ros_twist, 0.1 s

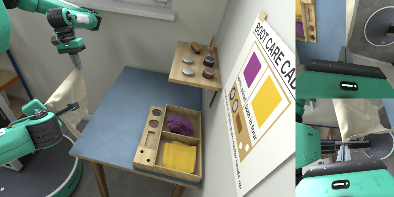R 427 -105 276, -67 61 -42, 52 -1 -85, 2. L 416 162 287, 25 -10 -96, -97 -1 -25, 2. Base. Camera 860 -443 731, -13 74 -66, 97 24 7

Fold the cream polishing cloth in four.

right_twist: {linear: {x: -0.001, y: -0.050, z: -0.072}, angular: {x: 0.10, y: 0.51, z: -0.21}}
right_gripper: {position: 0.000}
left_twist: {linear: {x: -0.007, y: -0.042, z: -0.073}, angular: {x: -0.01, y: -0.27, z: 0.00}}
left_gripper: {position: 0.000}
cmd_vel: {linear: {x: 0.000, y: 0.000}, angular: {z: 0.00}}
